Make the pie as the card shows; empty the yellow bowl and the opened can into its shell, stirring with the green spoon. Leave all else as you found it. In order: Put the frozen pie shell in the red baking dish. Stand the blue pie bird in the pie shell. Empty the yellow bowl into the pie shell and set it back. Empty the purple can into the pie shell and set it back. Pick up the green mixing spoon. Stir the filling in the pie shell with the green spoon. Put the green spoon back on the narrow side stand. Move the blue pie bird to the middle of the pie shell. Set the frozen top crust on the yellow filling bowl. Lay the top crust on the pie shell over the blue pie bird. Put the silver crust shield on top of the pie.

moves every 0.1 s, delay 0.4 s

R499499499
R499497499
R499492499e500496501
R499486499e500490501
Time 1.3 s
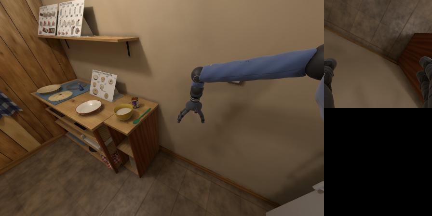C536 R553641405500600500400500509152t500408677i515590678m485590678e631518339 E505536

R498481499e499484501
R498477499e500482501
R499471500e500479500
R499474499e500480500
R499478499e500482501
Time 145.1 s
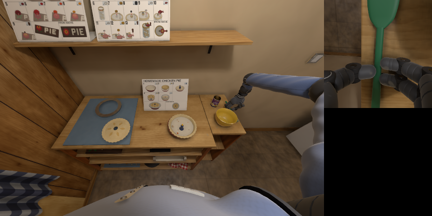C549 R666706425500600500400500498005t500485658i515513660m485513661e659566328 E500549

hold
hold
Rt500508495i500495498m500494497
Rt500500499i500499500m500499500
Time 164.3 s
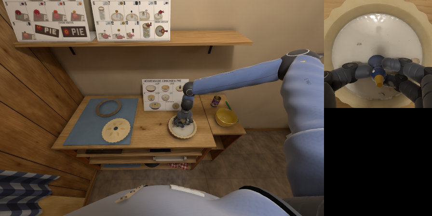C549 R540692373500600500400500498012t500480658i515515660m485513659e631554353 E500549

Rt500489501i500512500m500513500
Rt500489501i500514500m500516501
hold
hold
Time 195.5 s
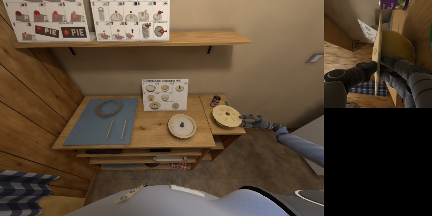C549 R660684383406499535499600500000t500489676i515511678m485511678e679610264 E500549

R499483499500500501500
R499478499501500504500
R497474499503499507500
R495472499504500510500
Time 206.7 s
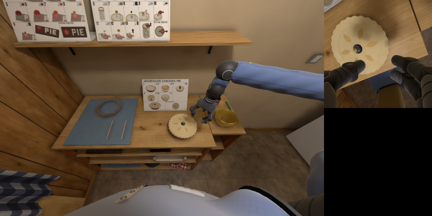C549 R561653363490599505587511452048t500464676i515535678m485535678e668562319 E500549

hold
hold
hold
hold
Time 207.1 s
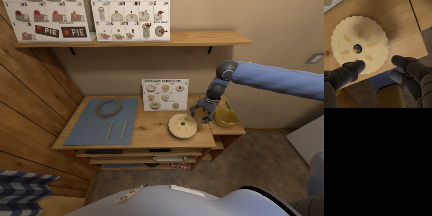C549 R561653363490599505587511452048t500464676i515535678m485535678e668562319 E500549

hold
hold
hold
hold
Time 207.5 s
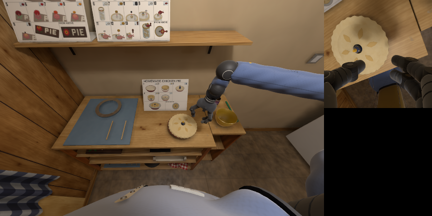C549 R561653363490599505587511452048t500464676i515535678m485535678e668562319 E500549

hold
hold
hold
B500505500
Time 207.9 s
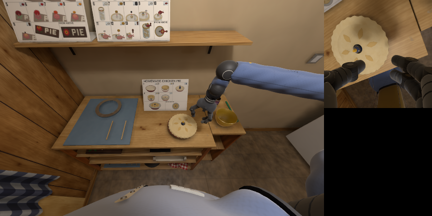C549 R561653363490599505587511452048t500464676i515535678m485535678e668562319 E500549

B499514500
B498526501
B497538502
B497548502
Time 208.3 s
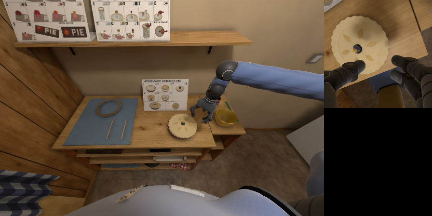C549 R561653363490599505587511452048t500464676i515535678m485535678e667562319 E500549

B496556502
B496562502
B496565502
B495567502
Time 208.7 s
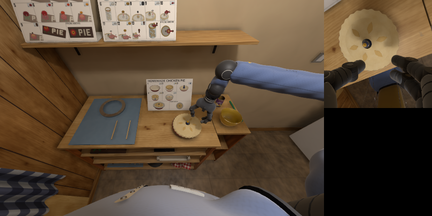C549 R560653363490599505587511452048t500464676i515535678m485535678e666562320 E500549

B495565503
B496562503
B496556502
B497547502
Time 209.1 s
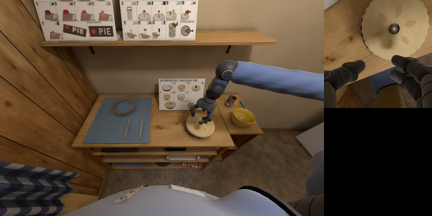C549 R561653363490599505587511452048t500464676i515535678m485535678e668562319 E500549

B498538502
B498526501
B499514500
hold
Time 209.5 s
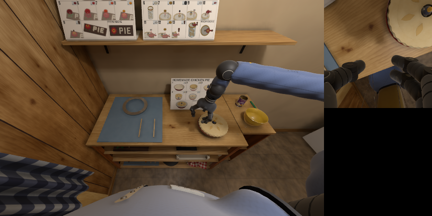C549 R562653363491599505587511452048t500464676i515535678m485535678e670562319 E500549

hold
hold
hold
R496498499
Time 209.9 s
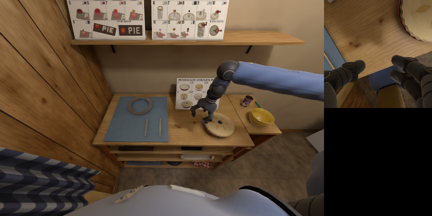C549 R563653363491599505587511452048t500464676i515535678m485535678e670562318 E500549

R495499500t500493500i500507500m500507500
R489501505t500484500i500515500m500515500e493493509
R479504512t500477500i500523500m500522500e483483522
R464508521500499499500t500474500i500526500m500526500e469474538
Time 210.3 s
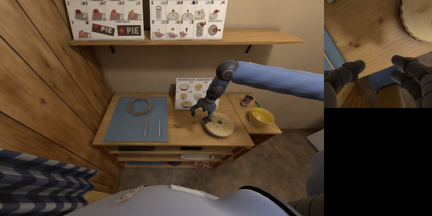C549 R561653363490599505587511452048t500464676i515535678m485535678e667562319 E500549

R454511527t500480500i500520500m500520500e458467548
R449511531500498499500m500512500e450471548
R449511531500498499500e450489544
R448512531500499499500e449504541
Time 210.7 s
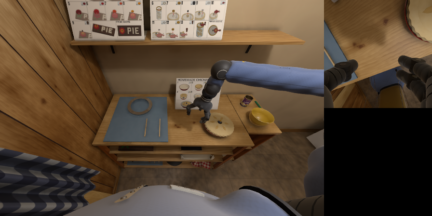C549 R553655368491599505587510452092t500442677i515556678m485556678e659555329 E500549

R447515530500499499500i500501500e448511537
R446513532500499499500e446510535
R446511533500498499500
R446513531
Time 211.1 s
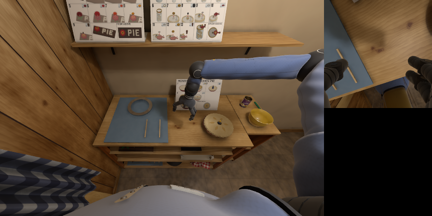C549 R532664382493600503589507454114t500431677i515567678m485568678e637551349 E500549

R447513530501499499500
R447513531501499499500e437490523
R446513532501498499500
R446512533
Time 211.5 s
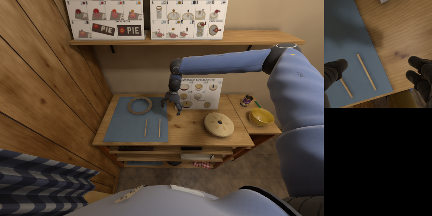C549 R510667395495600501590505456115t500430677i515568678m485568678e612552363 E500549

R446515531500499499500
R447514533500499499500
R446513532501498499500
R446514532
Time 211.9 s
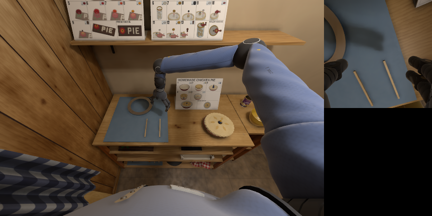C549 R488674409497600501591503458115t500430677i515568678m485568678e585551371 E500549

R447513531501499499500
R451512529501499499500
R455512526501499499500
R466509520
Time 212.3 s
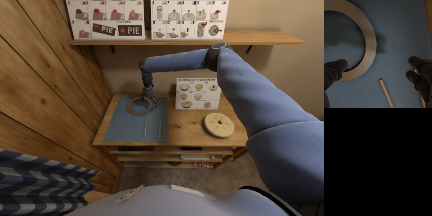C549 R468679422499600500592501460115t500430677i515568678m485568678e563555374 E500549

R476505513
R489502506502499500500
hold
R501499499501500500500
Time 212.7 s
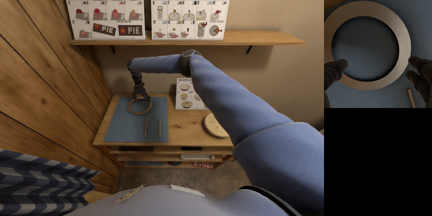C549 R447685435500600499592499461115t500430677i515568678m485568678e527562370 E500549

hold
hold
hold
R496508500
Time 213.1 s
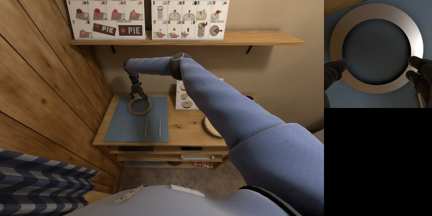C549 R444686437500600500592500462115t500430677i515568678m485568678e522563369 E500549

R493518502t500497500i500504500m500504500
R493526502
R496528501
R499522499
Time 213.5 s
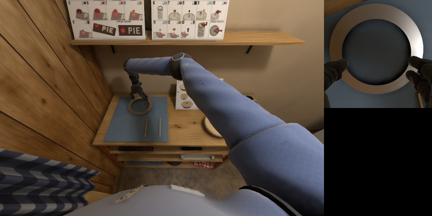C549 R444687437500600500592500461115t500430677i515568678m485568678e520565368 E500549

R500513498
R501504499
hold
hold
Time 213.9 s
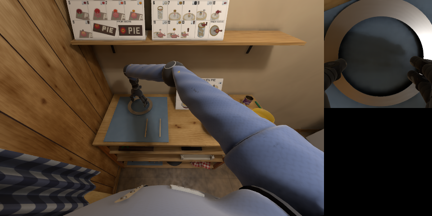C549 R442698438500600500592499462121t500428677i515571678m485571678e513573365 E500549

R500499498
hold
hold
hold
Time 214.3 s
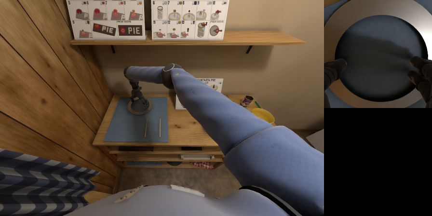C549 R442700438500600500592500462121t500428677i515571678m485571678e513574364 E500549

R501501498
R501503498
R500504498
R500504499
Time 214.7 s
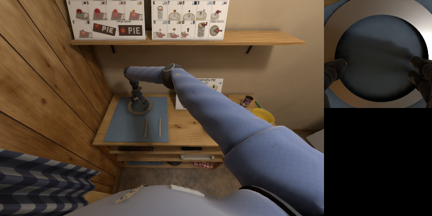C549 R442700438500600500592500461121t500428677i515571678m485571678e513574364 E500549

R500505499
R500498498
hold
hold
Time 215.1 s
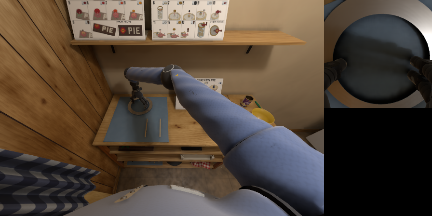C549 R442701438500600500592500462121t500428677i515571678m485571678e512575364 E500549

hold
hold
hold
Rt500497500i500502500m500502500
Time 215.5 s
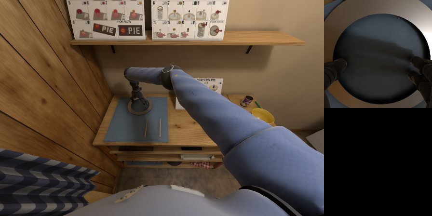C549 R442701438500600500592500461122t500428677i515572678m485572678e512575364 E500549

Rt500489500i500510500m500510500
Rt500488500i500513500m500512500
Ri500511500m500511500
Rt500494500
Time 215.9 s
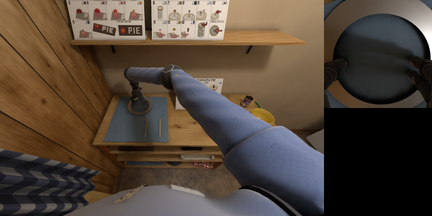C549 R442701438500600500592500461123t500427677i515572678m485572678e512575364 E500549

Ri500506499m500505499
Rt500492498i500506498m500506499
Rt500491497i500507498m500507498
Rt500489496i500508497
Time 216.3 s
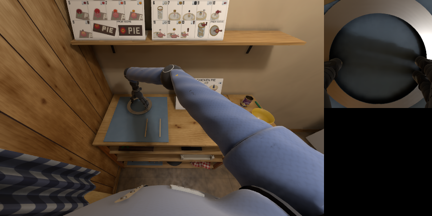C549 R442701438500600500592500461141t500419678i515582679m485582679e512575364 E500549

Rt500488496i500509497m500508497
Rt500487495m500509497
Rt500486495i500510496m500510497
Rt500485494i500511496m500511496
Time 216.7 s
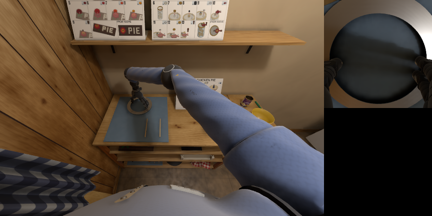C549 R442701438500600500592500462141t500418679i515582680m485582680e513575364 E500549

Ri500512496m500512496
Rt500484494i500513495m500513495
Ri500514495
R500497498t500484493i500515494m500514494
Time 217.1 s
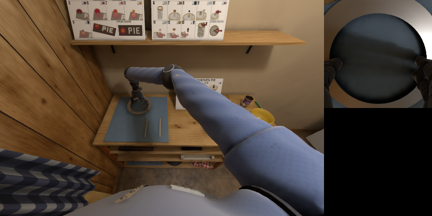C549 R442701438500600500592500462141t500418678i515582680m485582680e513575364 E500549

R500494498t500483493m500515494
R500489498i500516493
R500483497i500516493m500516493
R500480492i500517493
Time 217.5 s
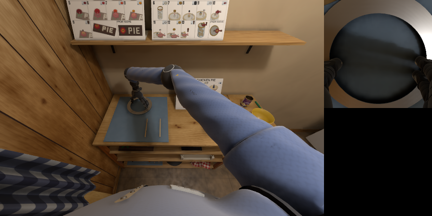C549 R442701438500600500592500462141t500418678i515582680m485582680e513575364 E500549

R501479484m500517493
R501483474i500518493
R501486465m500517493
R499490457i500519493m500518493
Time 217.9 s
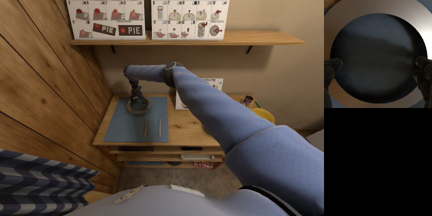C549 R442695437500600501592500461141t500419678i515583679m485583679e516570366 E500549

R499492452i500519492
R499491451m500518493e519493505
R501490452t500479492i500518492e515483504
R506485458e516480504
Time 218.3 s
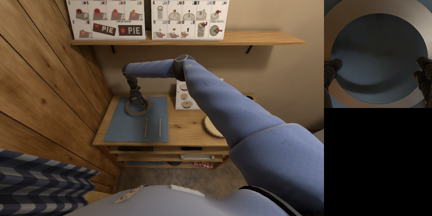C549 R442690424500600501592500461141t500421678i515584679m485584678e529565370 E500549

R511480465i500518492
R519471476t500478492e522470504
R526463485t500477492e526460503
R531457491e530461501
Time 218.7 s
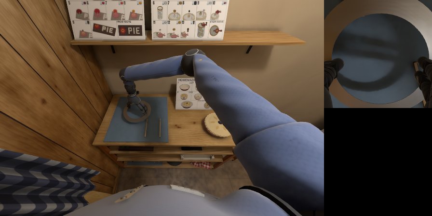C549 R443685404500600501592500461141t500422679i515586678m485586678e538558372 E500549

R534458493
R538462494t500477491
R541466495t500476491e540473497
R545478494m500516492e538466494
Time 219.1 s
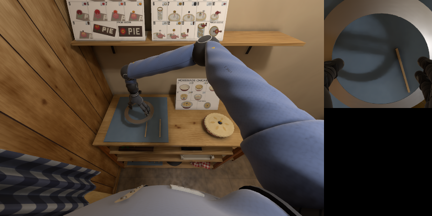C549 R453672397500600501592501461141t500422679i515586678m485586678e551544374 E500549

R549487493e540473493
R553494492e547487492
R555497493t500475490
R557499493i500518492m500517493
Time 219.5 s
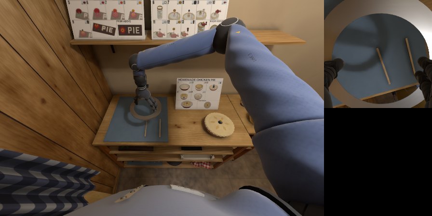C549 R470658395500600501592501461141t500422678i515586678m485586678e568530372 E500549

R556498493
R555499492
R554499491t500474491e549496483
R555499491m500517494e548496481
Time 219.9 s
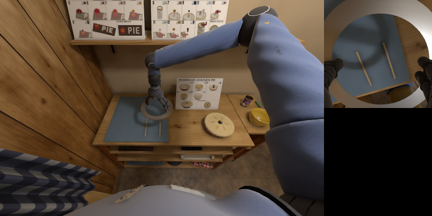C549 R493657392500600501592500461141t500422678i515586678m485586677e589526368 E500549

R555498492e547498479
R555499492t500474490i500519492e553509476
R555499492e551510474
R555499492t500474489m500518492e548504472
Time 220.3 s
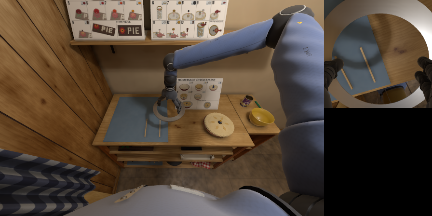C549 R517657389500600501592501462141t500422679i515585678m485586678e611524361 E500549

R555498492t500473489i500520491
R554498491
R555499491m500518491
R555499492e541502465
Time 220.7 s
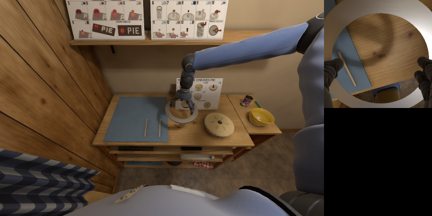C549 R541657386500600500592501462141t500421679i515585679m485585679e632526349 E500549

R555498492t500472489e538500464
R555498492e537503463
R555500491t500472488i500521490e537506461
R553504492t500472488m500519491e533508463
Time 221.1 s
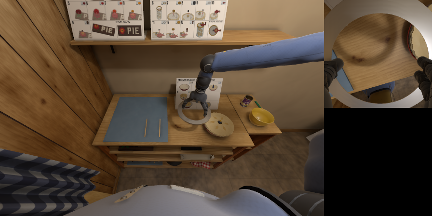C549 R564657383500600500592500462141t500421678i515585679m485585678e651527335 E500549

R552508492i500522490m500520491e529511465
R549514493e524512469
R547520493
R542522493i500523489m500521491e519523475
